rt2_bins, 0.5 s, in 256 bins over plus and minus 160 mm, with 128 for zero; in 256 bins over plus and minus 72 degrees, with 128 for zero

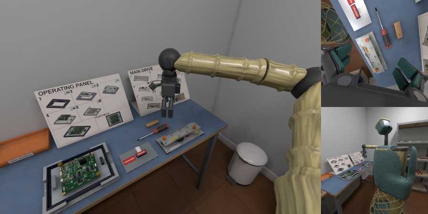R 642 -249 201, -1 0 -100, 89 -45 0, 112. Base. Head -20 35. Camera 133 -30 607, 77 -27 -58, -33 -94 0

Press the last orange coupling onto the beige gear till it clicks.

0 128 131 129 128 128 128 0 128 128 128 128 128
